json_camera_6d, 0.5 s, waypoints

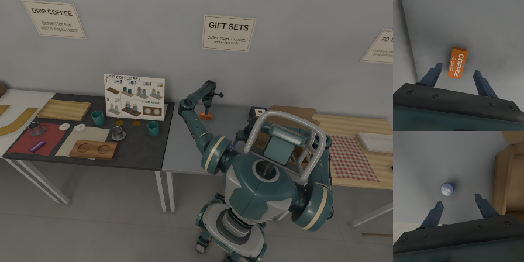R 273 75 1207, -16 51 84, 98 1 18, 76. L 81 -156 1441, -5 66 75, -20 73 -66, 75. Base. Camera 1058, 5 -66 -75
{"right": {"position": [0.273, 0.075, 1.207], "rotation": [-0.080, -0.857, 0.509, 0.984, 0.012, 0.176], "gripper": 0.076}, "left": {"position": [0.081, -0.156, 1.441], "rotation": [0.979, 0.179, -0.099, -0.199, 0.727, -0.657], "gripper": 0.075}, "base": [0.000, 0.000, 0.000]}

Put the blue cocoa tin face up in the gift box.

{"right": {"position": [0.232, 0.083, 1.232], "rotation": [-0.424, -0.812, 0.401, 0.892, -0.298, 0.340], "gripper": 0.076}, "left": {"position": [0.074, -0.160, 1.447], "rotation": [0.979, 0.178, -0.095, -0.196, 0.731, -0.654], "gripper": 0.075}, "base": [0.000, 0.000, -0.001]}
